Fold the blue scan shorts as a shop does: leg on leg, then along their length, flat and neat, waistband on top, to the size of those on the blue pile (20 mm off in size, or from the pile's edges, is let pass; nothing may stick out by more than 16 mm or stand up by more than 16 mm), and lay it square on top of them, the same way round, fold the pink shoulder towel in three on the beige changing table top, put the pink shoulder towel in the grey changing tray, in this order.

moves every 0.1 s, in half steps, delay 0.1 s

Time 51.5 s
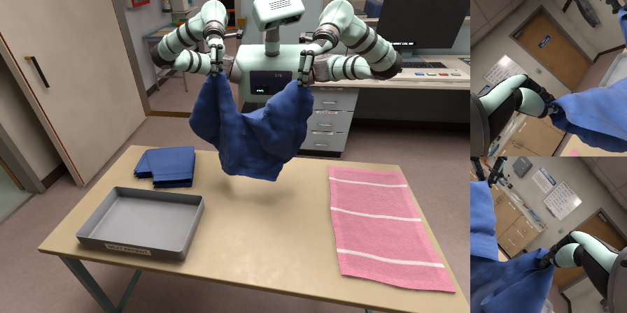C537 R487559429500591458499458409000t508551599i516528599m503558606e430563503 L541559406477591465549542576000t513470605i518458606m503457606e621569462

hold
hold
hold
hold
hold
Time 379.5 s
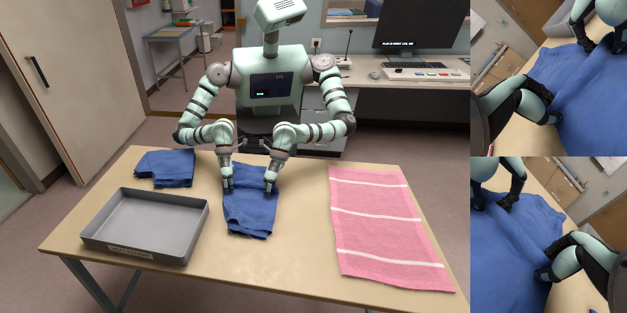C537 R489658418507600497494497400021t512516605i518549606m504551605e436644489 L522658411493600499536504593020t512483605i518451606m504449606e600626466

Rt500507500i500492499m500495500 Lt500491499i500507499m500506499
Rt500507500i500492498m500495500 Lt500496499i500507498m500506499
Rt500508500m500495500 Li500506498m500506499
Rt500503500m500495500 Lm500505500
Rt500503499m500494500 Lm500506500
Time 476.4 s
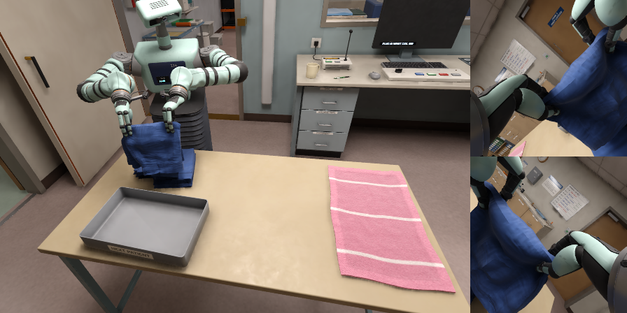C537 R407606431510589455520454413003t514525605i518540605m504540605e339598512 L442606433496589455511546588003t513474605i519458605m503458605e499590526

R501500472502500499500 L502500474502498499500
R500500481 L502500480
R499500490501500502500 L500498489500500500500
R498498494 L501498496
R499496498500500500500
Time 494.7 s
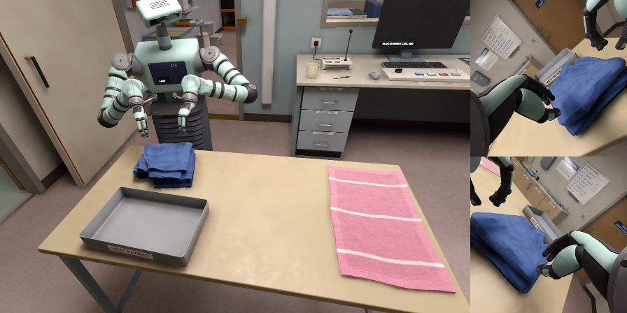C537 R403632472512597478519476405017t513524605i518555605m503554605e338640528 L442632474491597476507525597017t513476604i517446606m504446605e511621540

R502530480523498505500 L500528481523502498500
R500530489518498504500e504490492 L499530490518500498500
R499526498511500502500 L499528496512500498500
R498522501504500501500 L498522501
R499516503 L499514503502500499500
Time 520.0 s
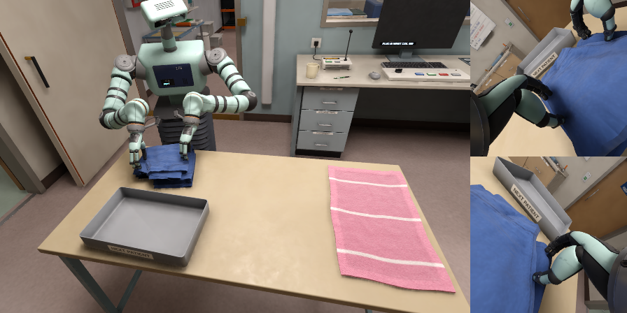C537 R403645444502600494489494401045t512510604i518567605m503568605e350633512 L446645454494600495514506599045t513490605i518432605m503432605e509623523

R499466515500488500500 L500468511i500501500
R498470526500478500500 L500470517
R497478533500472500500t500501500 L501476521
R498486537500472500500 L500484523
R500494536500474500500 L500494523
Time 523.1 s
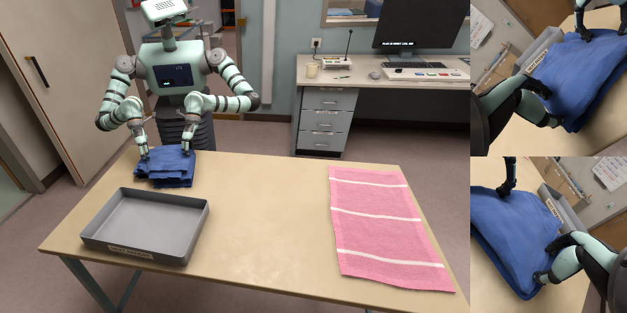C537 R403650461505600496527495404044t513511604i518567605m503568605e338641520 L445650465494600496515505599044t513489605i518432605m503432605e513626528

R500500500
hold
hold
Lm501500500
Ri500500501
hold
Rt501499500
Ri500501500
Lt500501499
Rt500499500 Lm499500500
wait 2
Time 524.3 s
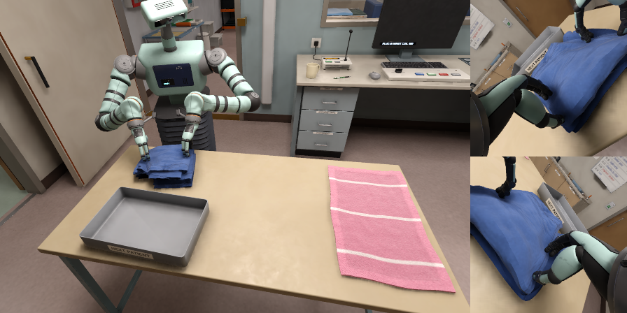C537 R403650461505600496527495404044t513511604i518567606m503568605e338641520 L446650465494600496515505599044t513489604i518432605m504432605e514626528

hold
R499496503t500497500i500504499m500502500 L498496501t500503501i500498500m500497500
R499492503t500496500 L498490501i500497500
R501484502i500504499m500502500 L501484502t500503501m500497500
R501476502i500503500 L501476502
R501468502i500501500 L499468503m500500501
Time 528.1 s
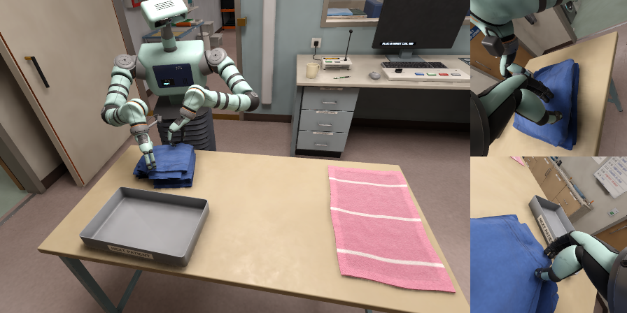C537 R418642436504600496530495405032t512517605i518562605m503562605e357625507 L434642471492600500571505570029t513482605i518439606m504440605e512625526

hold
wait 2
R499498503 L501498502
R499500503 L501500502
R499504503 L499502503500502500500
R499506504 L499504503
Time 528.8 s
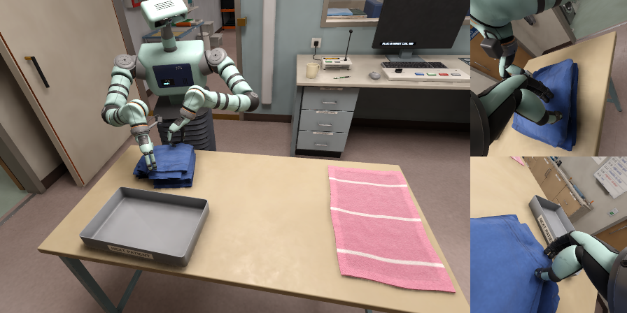C537 R418643435504600496530495405032t512517605i518562605m503562605e357625507 L434643471492600500572505570029t513482605i518439606m504440605e512625526

R499508504 L499508503
R499510503 L499512503
R499512503 L501514502e494518506
R499514503 L501514502
R499514503 L499512503
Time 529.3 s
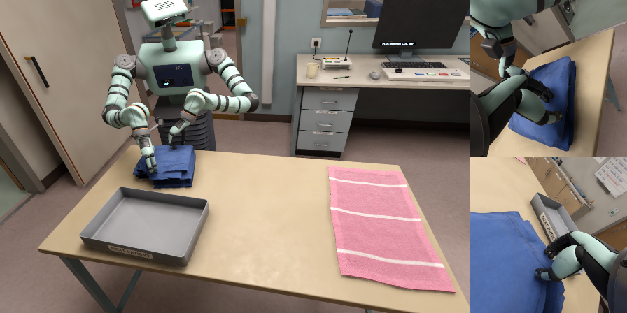C537 R418646436504600496530495405032t512517605i518562605m503562605e357626508 L434646472492600501572505569029t513482605i518439606m504440605e511628527

R499512503501500497500 L499510503
R499510503 L498510501
R499508503 L498508501
R499506503m500500501 L499504503
R499504503t500499500 L501502502m500499500
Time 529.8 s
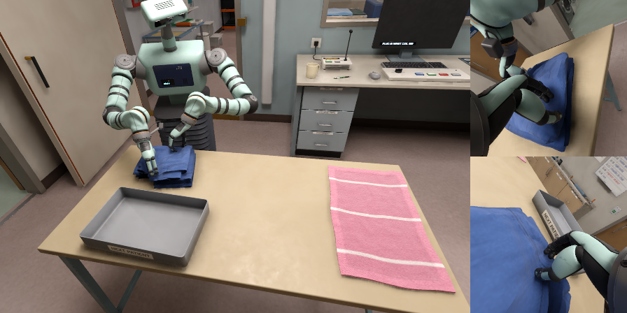C537 R418649436506600496530495405031t513518605i518561605m503561605e357628509 L434649471492600500572505569029t513482605i518440605m504440605e511630528

L501502502
Lt500501500
Rm500501500
hold
Rt500498500 Lm500500501
hold
hold
hold
Li500500499
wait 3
Rm500501500
Ri500500501 Li500500501
Rt500498501
Rt500497501i500501501m500502501 Lt499504500i500497501m500497500
R501498502 L499496503t499511500i500490500m499490500
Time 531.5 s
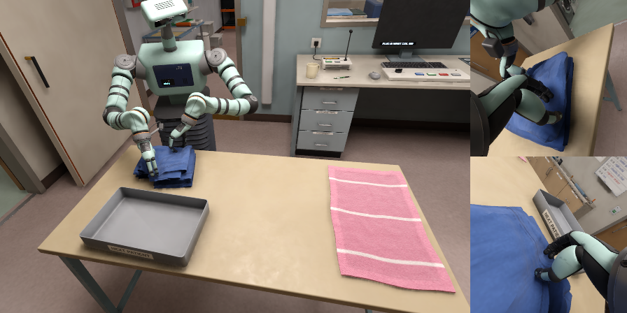C537 R418650436506600496530495405031t513517604i518561606m504561605e357628509 L434650472492600500572505569030t513482604i518439605m504439605e511630528

R501494502t500496500 L499492503t500518499i500483499m499483499
R500486500i501501499m500502500 L498486501t500514499i500482499m499482499
R498476501498500501500 L498478501t501506500i500486499m500486499
R499470503 L499470503m500491499
R499464504t500499500m500499500 L499466503t500498500i500502500m501501500
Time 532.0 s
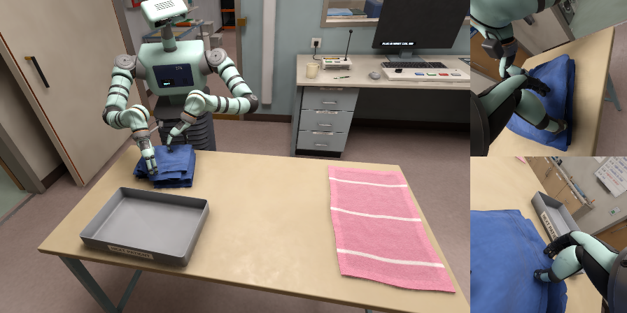C537 R418647435505600496530494405036t513514605i518562605m504564606e357627509 L434646471492600500572505569066t513498604i518419605m503420604e511628527

R498466505500496500500t500502500i499500500 L500468500500496500500i500506501m501506501
R494470506500492500500 L503472497500490500500t500499500i500506501
R484476514501488502500 L507476491500484500500m500504501
R476478523500486500500 L513476483500480500500i500502500
R468480530500484500500 L519480474499478498500m500501500
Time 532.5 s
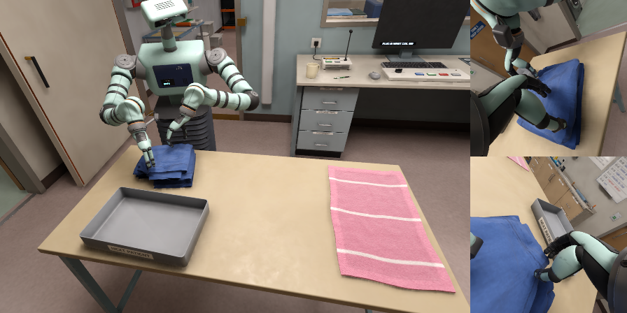C537 R416639438505600496537495407034t513516605i518562605m504563606e355625507 L436639470492600500566505575059t513496604i518424605m504424605e512623525

R466480535500484500500 L523482469497478499500
R464484538500484500500 L522484467500478500500
R466488537500484500500 L522486467500478500500
R472492535502484499500 L519490468498478501500
R480494534503484501500 L513492470498478501500
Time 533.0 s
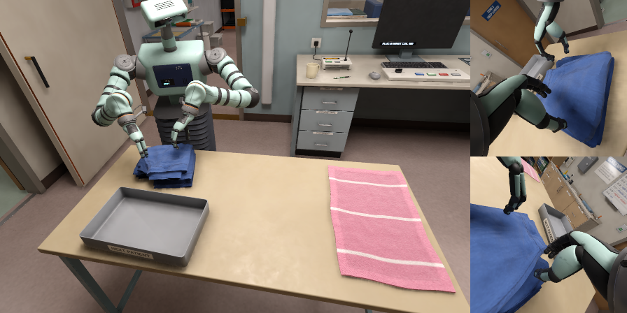C537 R407636447506600496550494414034t513516605i517562605m504563606e344628510 L442635460493600498548505588058t513496604i518425605m504425605e512619523

R488496534501484502500 L507496470499480498500
R498498537500482500500 L500498468499480498500
R504498541502482499500 L497500467500480500500
R507500544502482499500 L496500465500480500500
R510502547500482500500 L495502466498480501500
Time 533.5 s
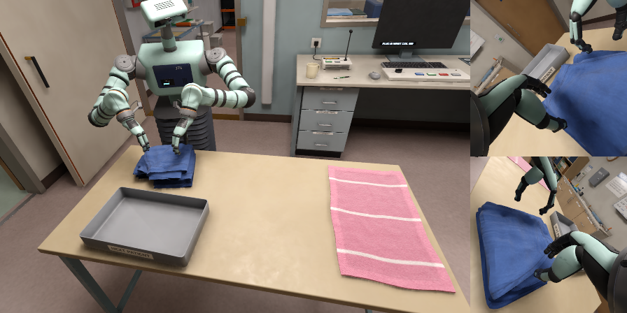C537 R405636457506600497564494423034t513516605i517562605m504563606e337630513 L443636451493600497530505595058t513496604i518425605m504425605e507617520

R512504547500482500500 L493504468498480501500
R514504542502482499500 L492504471497480499500
R514504535502484499500 L490506476497480499500
R514510527500486500500 L492512482500486500500
R513516519500488500500 L494518487500492500500
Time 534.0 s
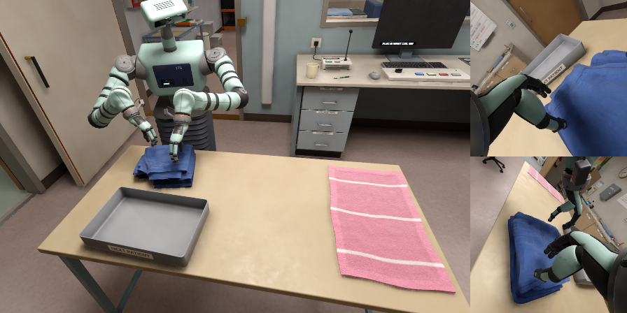C537 R409638468506600498576494435034t513516605i517562605m504563606e335633516 L440638442494600496512505599058t513496604i518425605m504425605e499616516

R511518513501490502500 L495518491
R510518509500494500500 L496518495498498501500
R508514506500496500500 L497512499
R506508504 L498506501500498500500
hold
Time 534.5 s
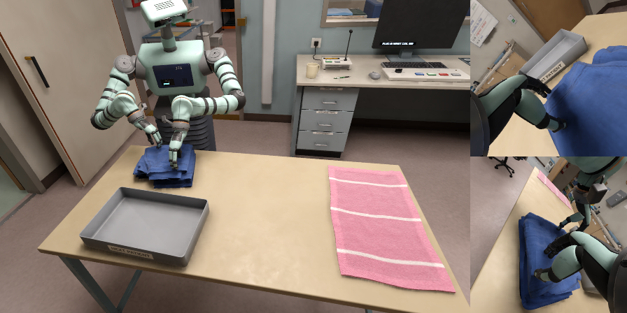C537 R411643470506600499580495440034t513516605i517562605m504563606e336636518 L439643439494600495508505599058t513496604i518425605m504425605e496618516

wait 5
L501496504
hold
hold
R499498503 L501498502
R499500503 L501500502
R501504504 L501504502
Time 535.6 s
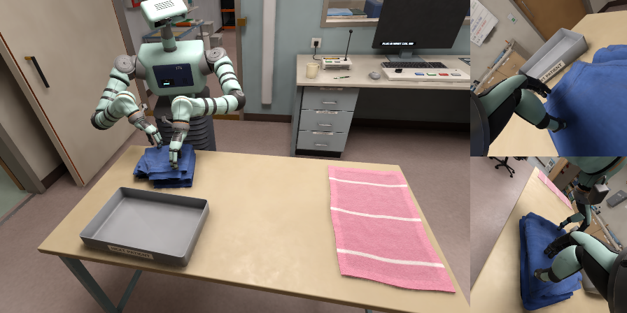C537 R411643470506600499580495440034t513516605i517562605m504563606e336637518 L439643439494600495508505600058t513496604i518425605m504425605e496618516

R501506504 L501506502
R499510503502498499500e507514508 L501510502
R499514503 L501512502
R501514502 L501514504
R501512502 L501514504
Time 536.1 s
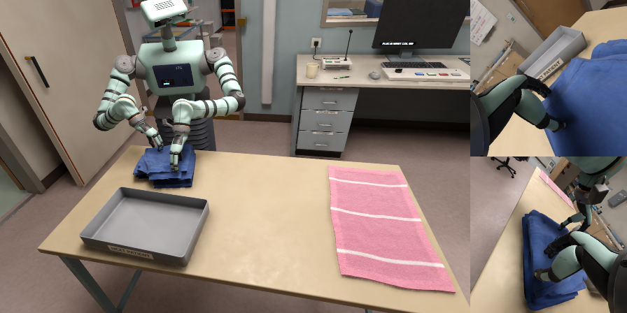C537 R411647470506600500580495441034t513516605i517562605m504563606e337639519 L440647439494600495508505600058t513496604i518425605m504425605e496619516

R499512504 L501510502500498500500
R499508503 L501508502
R501504502 L501506502
R501504502
L501502502t499500500
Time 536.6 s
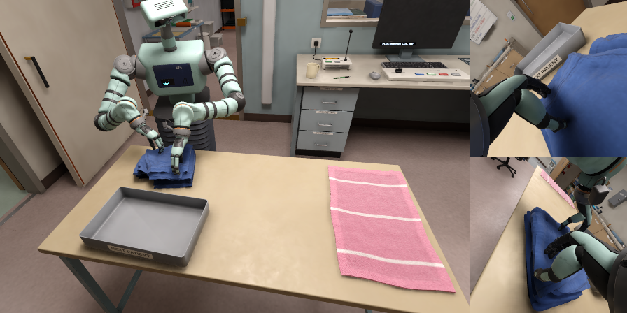C537 R411650470506600500580495441034t513516605i517562605m504563606e337641521 L440650439494600496507505600058t513496604i518426605m504425605e496621517

hold
Rm500499499
Ri501500500
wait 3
Rm500500501
hold
hold
Ri500499500
hold
Ri499499500 Lm499500500
hold
Li501499500
R501498502t499498499i500503500m499503500 Lt499502500i501497500m500498500
R501494502t499497499i500504500m499504500 L501494502t499503500
R500490500t499496500m500504500 L501490502
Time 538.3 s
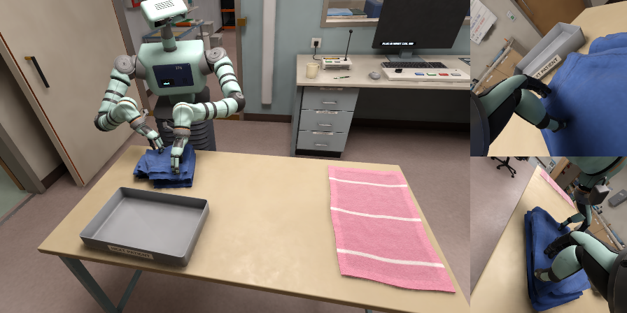C537 R411650470506600500580495441034t513516604i517562605m503563605e337641521 L440650440494600496507505600059t513496604i518425605m503425605e496621517

R500480500i500503500m500504500 L501482502i500499500m500498500
R501472502 L501472502498500501500t499502500i499500500m500499500
R501464502499500498500t501500500i500501500m500501500 L501464502i499501500
R498458501499502498500i500499500m500499500 L501460504t501500500
R493458498500514500500 L506460504499500498500t501499500m501501500
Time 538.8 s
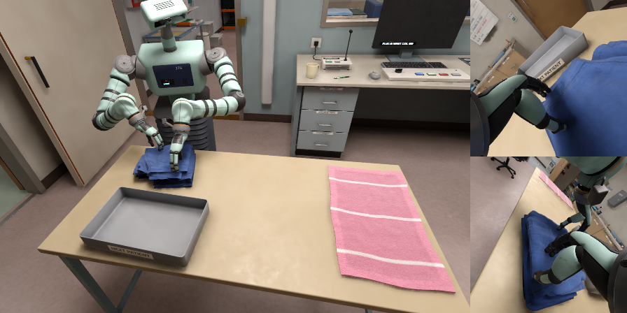C537 R411644470507600500580495441042t512512604i517566605m503567605e336638519 L440645439494600495507505600063t512499604i518423605m503423605e496619516

R487460494501524502500t500501500 L511462507
R479464488501528502500 L517466511
R473466484503530501500e494480489 L520470516502498499500
R472468480502530499500 L522472520
R471470478500530500500 L521472523501498497500
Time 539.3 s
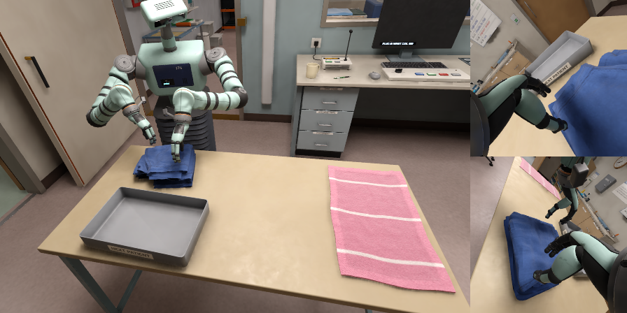C537 R407634467506600500566496425040t513513604i517565605m503566605e334631515 L443636441495600495507505600062t512498604i518424605m504424605e499615516

R478472478501530502500 L517472526
R484474478499530503500 L516472526
R486476477499530503500 L514474529501498497500
R486478479499530503500 L513476531
R489480481499528503500 L511478532
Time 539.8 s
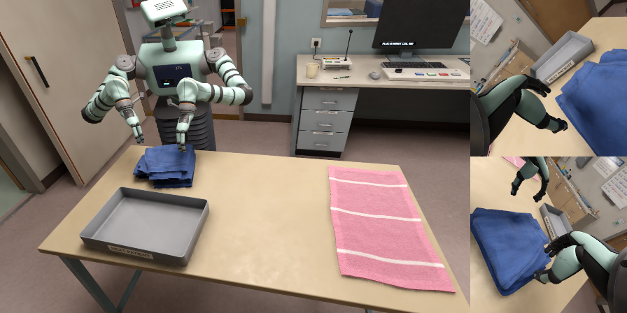C537 R401628460505600498542497409040t513513604i517565605m503566605e333624511 L448629448497600495505505600062t512498604i517424605m504424605e505612517

R492484482500524500500 L511480532
R492486484500520500500 L507484527
R494490487498516501500 L503488522501498497500
R495492493498510501500 L503490516
R497494499501506502500 L501492510
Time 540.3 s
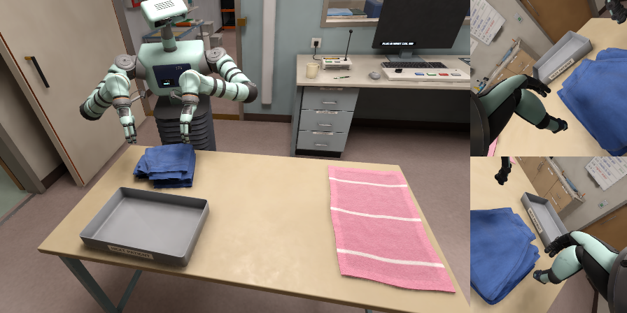C537 R398624455503600497521496402040t513513604i517565605m503566605e335619509 L450625455498600496504504600062t512498604i517424605m504424605e510610519

R498496501 L500494506
hold
hold
hold
B501503500
B502507499
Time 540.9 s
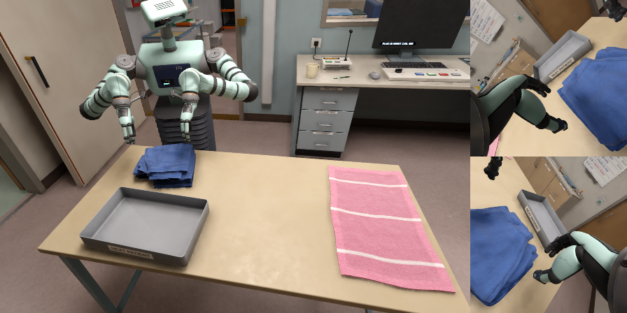C537 R398624454502600497518497402040t513513604i517565605m503566605e335618508 L451624456499600496504504600062t513498604i517424605m504424605e510610519

B504511498
B505516497
B507521496
B508526496
L503498503 B509530495
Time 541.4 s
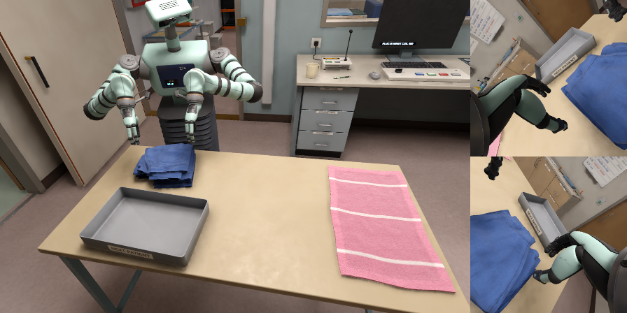C537 R404624452503600497518497402040t513513604i517565605m503566605e342618507 L456624454499600496505504600062t513498604i517424605m504424605e517610516

B511534494
B513538494
B514542493
B515546492
B516549492
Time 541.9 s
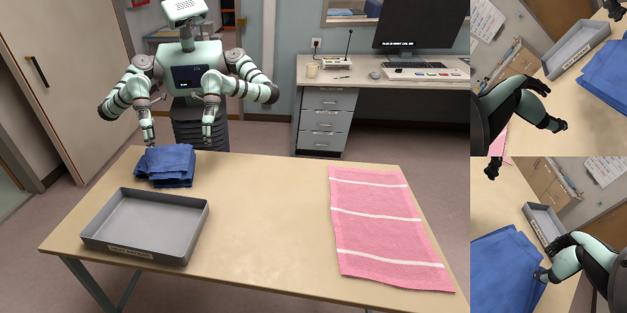C537 R420624447503600497515497401040t513513604i517565605m503566605e360618504 L473624448499600496507504600062t513498604i517424605m504424605e535610509

B517553492
B518556491
B519558490
B519560490
B520563490
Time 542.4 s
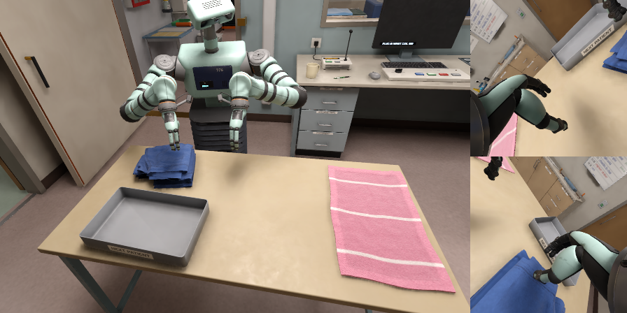C537 R446624439502600497512497401040t513513604i517565605m503566605e387618498 L498624438498600496511504599062t513498604i517424605m504424605e562610497

B521565489
B522567489
B522568489
B523569488
B523569488
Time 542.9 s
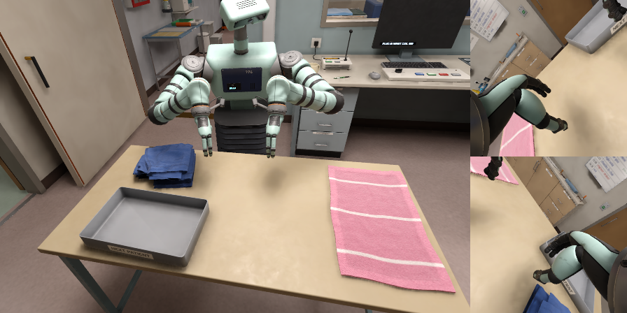C537 R476624429502600497508497400040t513513604i517565605m503566605e419618489 L528624425498600496515504599062t513498604i517424605m504424605e594610481

B522569489
B522569489
B523569488
B523568488
B522568489
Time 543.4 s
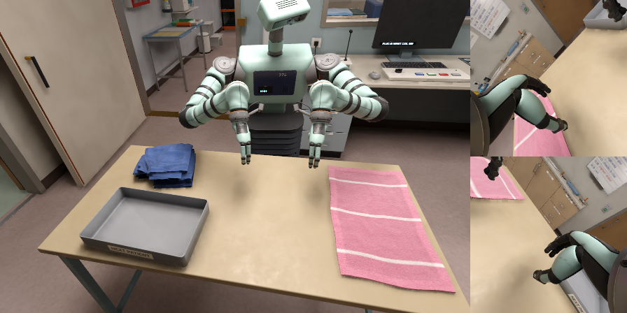C537 R507624416502600497503497400040t513513604i517565605m503566605e453618479 L559624410498600496519504598062t512498604i517424605m504424605e628610463

B521566489
B521564489
B520562490
B519560490
B519558490
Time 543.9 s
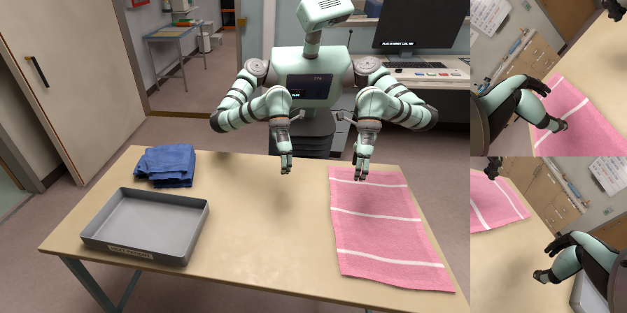C537 R536624402502600497499497400040t513513604i517565605m503566605e485618468 L588624394498600496524504597062t513498604i517424605m504424605e659610444

B518555491
B517551492
B516548492
B514544493
B513540493
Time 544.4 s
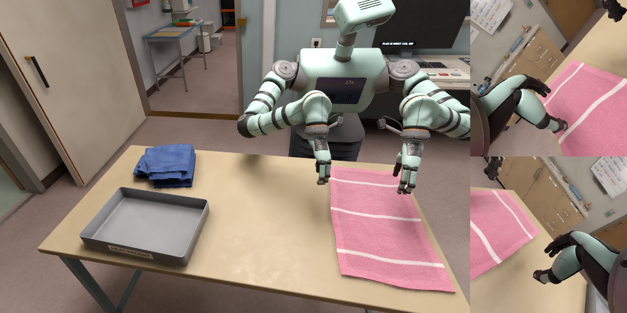C537 R559624390502600497496497400040t513513604i517565605m503566605e510618457 L611624380497600497527504596062t513498604i517424605m504424605e683610427

B512537494
B510533495
B509528495
B508524496
B506519497
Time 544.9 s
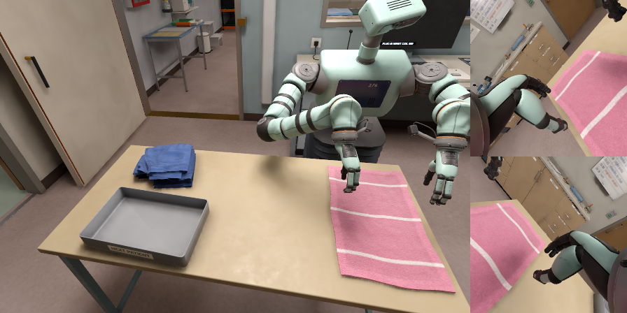C537 R575624381502600497493497400040t513513604i517565605m503566605e527618450 L626624370497600497529504596062t512498604i517424605m504424605e699610416

B504514497
B503510498
B502506499
hold
hold
